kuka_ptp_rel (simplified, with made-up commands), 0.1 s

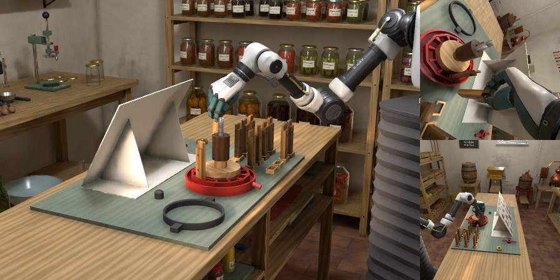R joints 30 21 99 9 -86 -24, 562 -403 188, 11 -43 -90, 97 25 0, 5, tips 15 37 124, 23 57 125, 6 56 125, -10 43 56, -22 42 51. Torso joints 415. Base. Camera 1571 1017 639, -54 -79 -29, -82 57 0

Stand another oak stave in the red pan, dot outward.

PTP_REL {A1 0.48, A2 2.12, A3 -1.01, A4 6.74, A5 1.10, A6 -5.35}
GRIP(0.0)
